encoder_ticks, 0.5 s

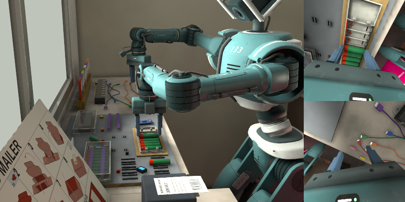R joints 118 77 -111 106 -82 94 -14, 403 -401 132, 0 0 -100, 67 -74 0, 70. L joints 86 21 -90 104 86 -89 -7, 403 26 49, 0 0 -100, -100 1 0, 62. Torso joints 359. Base. Camera 517 1170 485, -10 -96 -27, -99 11 0
3386,2924,783,3257,1111,3117,1891,70,3025,2286,1022,3230,3023,1031,1965,62,359,0,0,2048

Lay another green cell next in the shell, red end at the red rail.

3386,2924,783,3257,1111,3117,1891,70,3019,2285,1017,3227,3016,1035,1966,52,359,0,0,2048
